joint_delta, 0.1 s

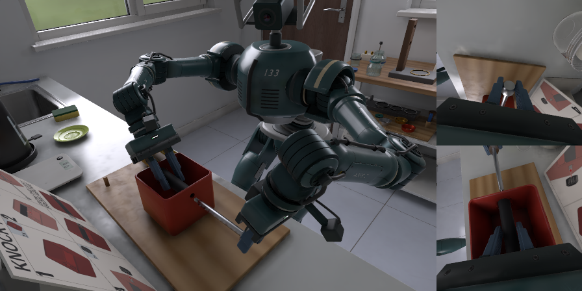R joints 103 4 -94 57 -55 66 -41, 549 119 95, 0 58 -81, 100 0 0, 30. L joints 80 53 -50 72 91 -103 -73, 548 359 91, 16 -34 -93, 99 0 17, 26. Torso joints 248. Base. Camera 806 594 512, -55 -65 -53, -73 68 -7

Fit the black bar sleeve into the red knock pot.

R500500500501500500500505 L500500501500502500500488 B500500500
